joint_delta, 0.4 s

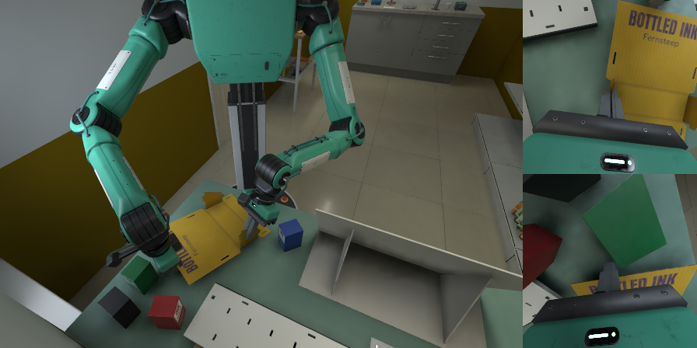R joints 56 29 -68 67 -115 82 88, 678 -228 23, -4 5 -100, -81 -59 1, 0. L joints 36 14 -52 90 37 -74 -2, 605 -24 53, 27 -37 -89, -81 -59 0, 1. Torso joints 783. Base. Camera 1039 -8 672, -74 5 -67, 7 100 -1

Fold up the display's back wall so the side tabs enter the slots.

R521517514570524552542500 L524473484452501461501499 B500500500
